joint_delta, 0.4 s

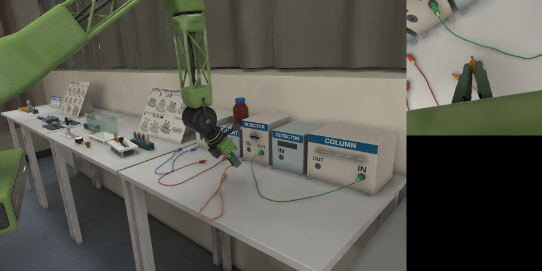R joints -8 53 125 4 -33 0, 834 100 65, 57 4 -82, 7 -100 0, 12. Torso joints 816. Base. Camera 306 -784 489, 40 87 -28, 90 -43 -8

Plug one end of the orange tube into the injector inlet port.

R457503420480577491488 B500500500
